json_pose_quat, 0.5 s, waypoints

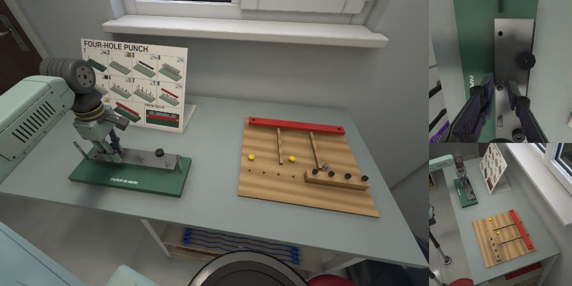R 426 460 76, 0 0 -100, 96 29 0, 22. Base. Camera 228 35 505, 62 30 -73, 43 -90 0
{"arm": {"position": [0.426, 0.460, 0.076], "rotation": [0.002, -0.597, -0.802, 0.000], "gripper": 0.022}, "base": [0.000, 0.000, 0.000]}

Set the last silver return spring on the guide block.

{"arm": {"position": [0.454, 0.401, 0.125], "rotation": [0.001, -0.597, -0.802, -0.001], "gripper": 0.025}}
